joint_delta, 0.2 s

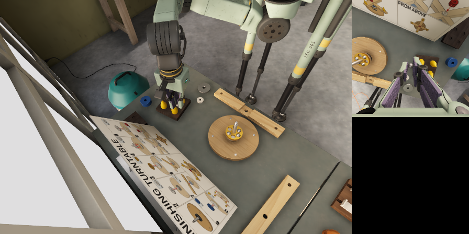R joints 56 109 -76 100 -70 101 26, 706 -29 160, 1 -1 -100, 36 -93 2, 12. Torso joints 567. Base. Camera 914 292 661, -27 -47 -84, -73 67 -14

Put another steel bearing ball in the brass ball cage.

R468506513538522494521496 B500500500
